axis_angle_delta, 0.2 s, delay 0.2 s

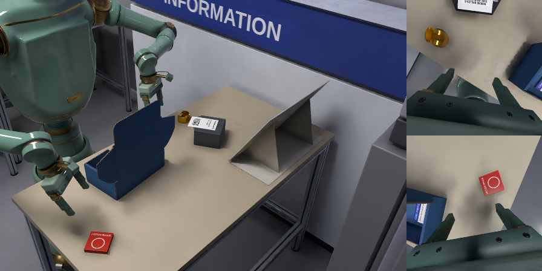R 556 -322 119, 29 23 -93, 44 -90 -9, 94. L 391 211 118, 17 3 -99, 26 -97 1, 88. Base. Camera 1329 -790 961, -46 67 -58, 81 59 3

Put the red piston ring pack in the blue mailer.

right position: 7.2 -1.9 -3.6; rotation: -0.65 -0.29 0.70 6.2; gripper: 10.0
left position: 2.7 10.6 -1.9; rotation: 0.28 -0.63 -0.73 3.1
base: 0.0 0.0 0.0
